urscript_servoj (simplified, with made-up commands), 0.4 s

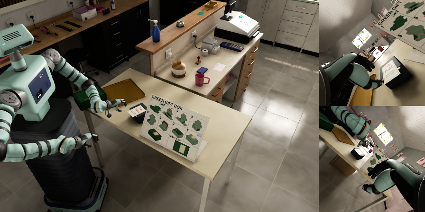R joints 59 84 -87 122 80 -4 -3, 394 -199 1067, 20 28 -94, 54 77 34, 26, tips 12 20 104, 17 58 106, 3 59 105. L joints 34 16 -50 94 33 -153 154, 474 163 1020, 30 37 -88, -54 -69 -48, 36, tips 13 -15 104, 17 -63 105, 4 -63 105. Torso joints 410. Base. Camera 900 -1049 2113, -11 75 -65, 99 12 -2
right: servoj([1.0231, 1.4639, -1.5208, 2.1304, 1.3886, -0.0676, -0.0488])
right: rq_move(172)
right: set_thumb([0.012, 0.020, 0.104])
right: set_index([0.017, 0.058, 0.106])
right: set_middle([0.003, 0.059, 0.105])
left: servoj([0.5985, 0.2763, -0.8796, 1.6455, 0.5818, -2.6745, 2.6937])
left: rq_move(142)
left: set_thumb([0.013, -0.015, 0.104])
left: set_index([0.017, -0.063, 0.105])
left: set_middle([0.004, -0.063, 0.105])
set_torso([0.410])
set_base([0.000, 0.000, 0.0000])

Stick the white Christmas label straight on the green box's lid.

right: servoj([1.0165, 1.4631, -1.5145, 2.1300, 1.3826, -0.0691, -0.0446])
right: set_index([0.018, 0.059, 0.106])
right: set_middle([0.003, 0.058, 0.106])
left: servoj([0.5712, 0.2827, -1.1704, 1.3674, 0.1002, -2.3885, 2.7342])
left: rq_move(141)
left: set_thumb([0.013, -0.015, 0.105])
